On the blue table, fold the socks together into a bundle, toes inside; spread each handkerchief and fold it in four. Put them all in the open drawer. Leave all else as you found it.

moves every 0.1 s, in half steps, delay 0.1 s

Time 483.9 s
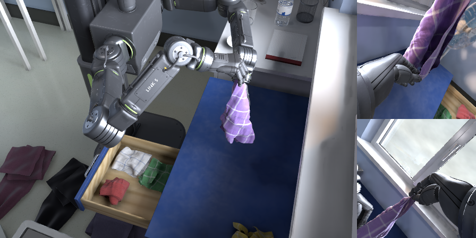C550 R538671433547588499588453498000t512539603i522540605m503543606r490538602l477540592e443688406 L536724446431557454435481574000t512462605i517456606m503461605r489462603l477460591e545688559

R492522505503500507500 L537482558510494469500e498430541
R493524503503502507500 L538482561511494467500e493426538
R493526503503502507500 L535482561514494466500
R496528502504502509500 L535484561514494466500
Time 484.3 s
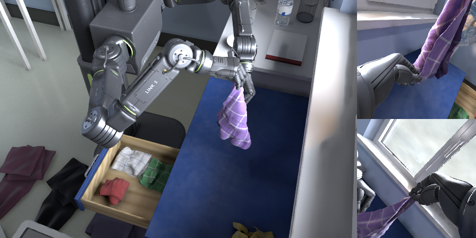C550 R537675433544590501590456497000t512539603i522540605m503543606r490538602l477540592e442688406 L542722455443570456430489571000t512462605i517456606m503461605r489462603l477460591e545677565

R500530504505500508500 L532484559515492467500
R505532508505500508500 L530484558515492467500
R511534509503500507500 L528484557517492468500
R514536511503502507500 L527484559517492468500
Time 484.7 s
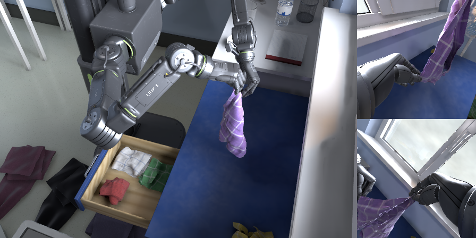C550 R537680434540592503592460496000t512539603i522540605m503543606r490538602l477540592e441690406 L549720464460582460426497567000t512462605i517456606m503461605r489462603l477460591e542665571

R518538513503502507500 L525486558517490468500e472442518
R518540516505502508500 L525486555517490468500e470444514
R520540517505502508500 L524486552519490469500e469448512
R520540517 L525484551519490469500e472456511
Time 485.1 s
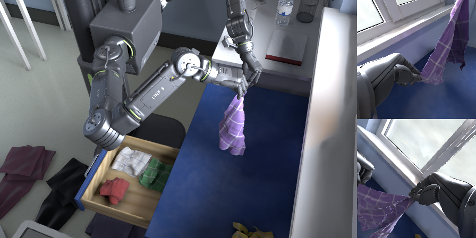C550 R540686435536593504593464494000t512539603i522540605m503543606r490538602l477540592e443691406 L554718474477591466423504563000t512462605i517456606m503461605r489462603l477460591e538656575

R520540517503500507500 L524482548519490469500e474460508
R520540517504500505500 L526482546519490469500e475464506
R520542517506500506500 L525480544519490469500e473466502
R522544518504500505500 L523480542518490471500
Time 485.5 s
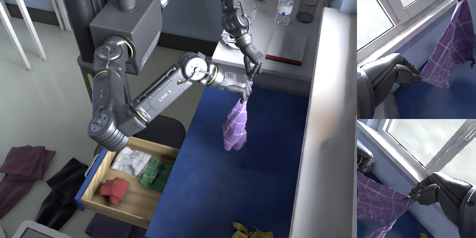C550 R543693438532594507594468493000t512539603i522540605m503543606r490538602l477540592e446692406 L559716482495597475421511560000t512462605i517456606m503461605r489462603l477460591e533649577

R522544518504500505500 L524478541520490472500e482478503
R522544521504500505500 L525476539520488472500e491488504
R522544521504500505500 L525474536521488470500e491488499
R522544521504500505500 L524474534520488472500e487486494
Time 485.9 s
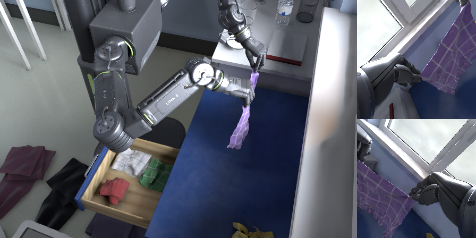C550 R547701440530595509595471492000t512540603i522540605m503543606r490538602l477540592e449695406 L564712489512598486420518557000t512462605i517456606m503461605r489462603l477460591e530644578

R520538517 L521478527517490476500e485484491
R515528514503500502500 L515482521512492481500e486486489
R507516511 L508490514507496488500
R503506507
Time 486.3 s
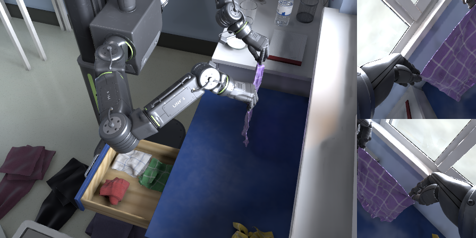C550 R550708443527596511596473491000t512540603i522540605m503543606r490538602l477540592e453697407 L568709493527596496419525554000t512462605i517456606m503461605r489462603l477460591e527642577

L500498504
hold
L499498502
hold
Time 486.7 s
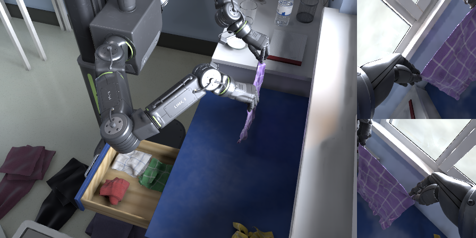C550 R551709444527596512596474491000t512540603i522540605m503543606r490538602l477540592e453697407 L569708494529596498420526554000t512462605i517456606m503461605r489462603l477460591e527641577

hold
hold
hold
hold
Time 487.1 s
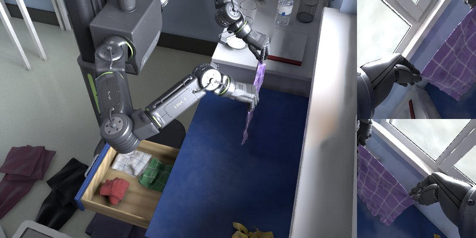C550 R551709444527595512596474491000t512540603i522540605m503543606r490538602l477540592e453697407 L569708494529596498420526554000t512462605i517456606m503461605r489462603l477460591e527641577

hold
hold
hold
hold
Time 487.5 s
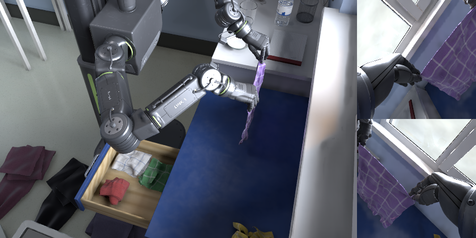C550 R551709444527595512596474491000t512540603i522540605m503543606r490538602l477540592e453697407 L569708494529596498420526554000t512462605i517456606m503461605r489462603l477460591e527641577

hold
hold
hold
hold
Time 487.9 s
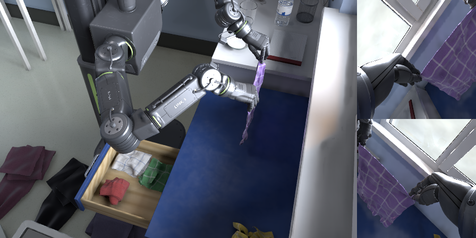C550 R551709444527595512596474491000t512540603i522540605m503543606r490538602l477540592e453697407 L569708494529596498420526554000t512462605i517456606m503461605r489462603l477460591e527641577

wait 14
R513498498 L513498498
R528496493499500502500 L529496492e519522495
R549494485 L549496485500498500500e533536492
R564494480 L564496480e534542486
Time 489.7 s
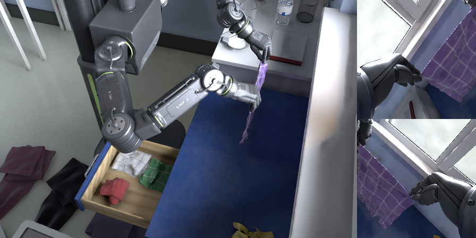C550 R553708443527596512596474491000t512540603i522540605m503543606r490538602l477540592e455697408 L571708493529596498420526554000t512462605i517456606m503461605r489462603l477460591e528642576

R573494477 L573498477e530540478
R577496474498502499500 L576498476497500501500
R577498474 L576500476e534550476
R576504476497502498500 L575504478e535556477
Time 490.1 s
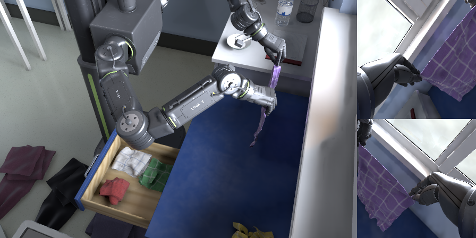C550 R565708438526596512596475491000t512540603i522540605m503543606r490538602l477540592e464697410 L583708489528596498419525553000t512462605i517456606m503461605r489462603l477460591e533649574

R565516482496502500500 L568516481496502500500
R551530487494502499500 L552528488494502501500e532558487
R517544496494502499500 L518544497494504501500e528552503
R485554505 L486554508
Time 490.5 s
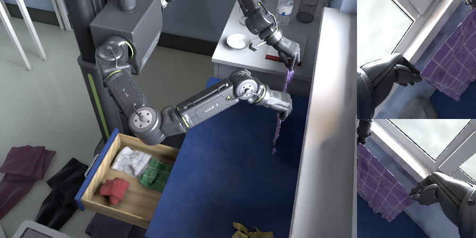C550 R576711435526596509596475491000t512540603i522540605m503543606r490538602l477540592e472698414 L594711485527596496419525553000t512462605i517456606m503461605r489462603l477460591e538657570

R460556515 L460558515496504500500
R445556520497500501500 L445556520
R441556523497500501500 L441556523497504501500
R441558523 L441556523499506502500
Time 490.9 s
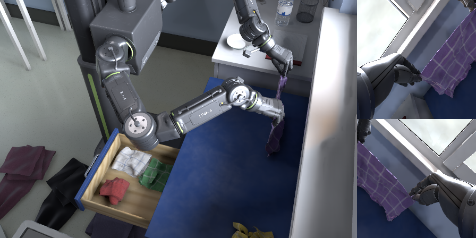C550 R570720437527596507596474491000t512540603i522540605m503543606r490538602l477540592e468702412 L588720487527596494420526554000t512462605i517456606m503461606r489462603l477460591e541662574

R444558522497500501500 L444558522498508503500
R444558522497500501500 L444560522498508503500e511520521
R444558522 L444560522498508503500e511524516
R444560522497500501500 L445560520496508502500e511526516
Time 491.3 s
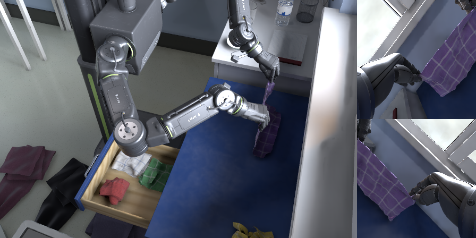C550 R561730440527596506596474491000t512540603i522540605m503543606r490538602l477540592e459705410 L579730491526596492422526557000t512462605i517456606m503460606r489462603l477460591e542665578

R445560520497502501500 L445560520496508502500
R445560520496502502500 L447562521498510503500
R445560520 L447560521498510503500
R445560520497500501500 L445560520499510502500
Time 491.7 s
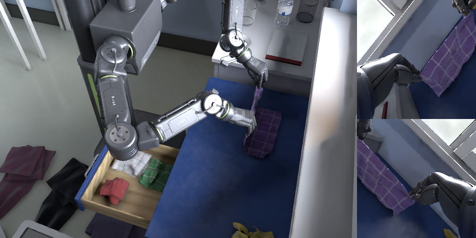C550 R552740443526596504596474490000t512540603i522540605m503543606r490538602l477540592e452708408 L570740494524596489425526561000t512462605i517456606m503460606r489462603l477460591e544669581

R444558522497500501500 L444558522497508501500e512540512
R442556521497500501500 L442558521497508501500e511540509
R441556523496500500500 L441556523496508502500e509542508
R441556523 L441556523496508502500e509542508
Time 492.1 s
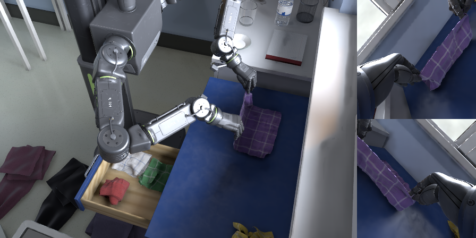C550 R543750446526596502596474491000t512540603i522540605m503543606r490538602l477540592e445711408 L561750497523596487428526564000t512462605i517456606m503460606r489462603l477460591e546676583

R439554523497500498500 L440554524496508502500
R439552523497502498500 L439554523494508501500
R436550524496502500500 L436552524496508502500
R436548524 L434548523496508502500
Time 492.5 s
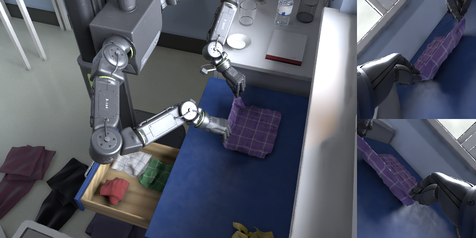C550 R533759450527596500596473491000t512540603i522540605m503543606r490538602l477540592e439712408 L551759500521596483430527567000t512462605i517456606m503460606r489462603l477460591e548683585

R433544525496500500500 L433544525496508502500e504542505
R433540525 L435540526496508502500e502540504
R441532523497500501500 L442532521499508502500e502534501
R455522517 L455524517499506502500e502528501
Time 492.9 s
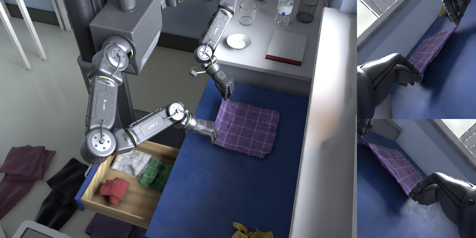C550 R523767453528596498596472491000t512540603i522540605m503543606r490538602l477540592e433714408 L541767504520596480433528569000t511462605i517456606m503460606r489462603l477460591e548691585

R472514511 L472514511e502514501
hold
hold
hold
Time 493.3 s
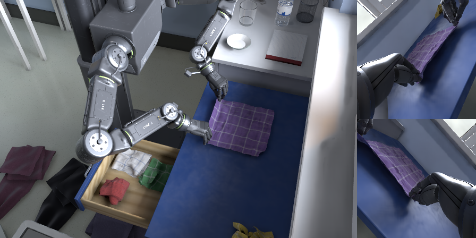C550 R518769455527596498596473491000t512540603i522540605m503543606r490538602l477540592e430714408 L536769505519596480434527570000t511462605i517456606m503460606r489462603l477460591e549695585

hold
R499498502
hold
R500498500
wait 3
R504486500499500502500 L504486500502500501500
R512472500500500504500 L511472497502500504500
R524454499499500509500 L523454493506498506500
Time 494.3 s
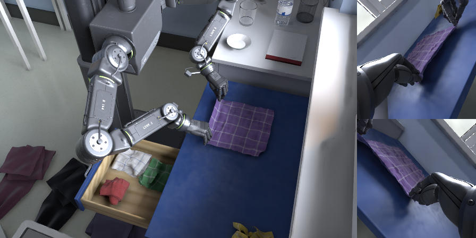C550 R518769455527596498596473491000t512540603i522540605m503543606r490538602l477540592e430713408 L536769505519596480434527570000t511462605i517456606m503460606r489462603l477460591e549694585

R535444493500500512500e536484494 L532444489509496508500e497432501
R544440490501502514500 L543440487512494512500t504476490e490422496
R551440487500502519500 L550442484513494513500e488420493
R556444485501502522500 L556446481514492516500
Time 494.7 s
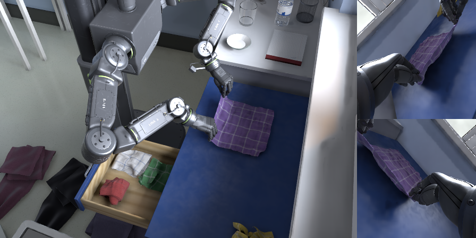C550 R523761453521598497597479491000t512540603i522540605m503543606r490538602l477540592e435711407 L541761504515598485432521570000t511462605i517456606m503460606r489462603l477460591e548685586

R560448483502502523500 L560450478516490517500
R564456480502504523500 L564454476517488518500
R566462480501504524500 L565460474516488519500
R569472479503504525500 L570472475516486519500
